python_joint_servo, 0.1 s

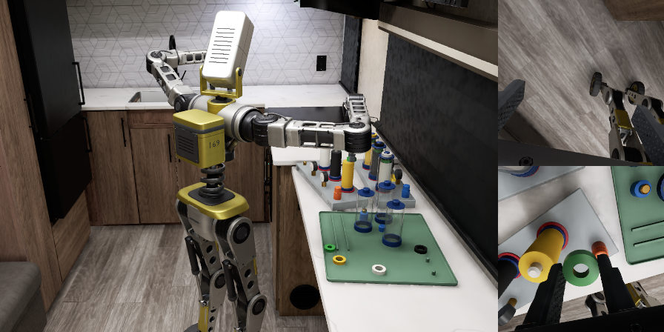R joints 95 70 -87 111 -86 97 90, 396 -322 202, 0 0 -100, -75 -66 0, 34. L joints -7 116 17 107 117 -90 22, 359 395 295, 0 0 -100, 0 -100 0, 110. Torso joints 484. Base. Camera -1020 -1314 862, 62 69 -38, 74 -67 -1
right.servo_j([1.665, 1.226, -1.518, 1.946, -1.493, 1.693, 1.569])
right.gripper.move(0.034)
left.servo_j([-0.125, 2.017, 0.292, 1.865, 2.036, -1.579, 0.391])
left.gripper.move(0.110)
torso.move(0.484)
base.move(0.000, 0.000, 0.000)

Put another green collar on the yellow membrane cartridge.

right.servo_j([1.657, 1.085, -1.520, 1.850, -1.501, 1.684, 1.483])
right.gripper.move(0.025)
left.servo_j([-0.123, 2.018, 0.293, 1.864, 2.038, -1.581, 0.391])
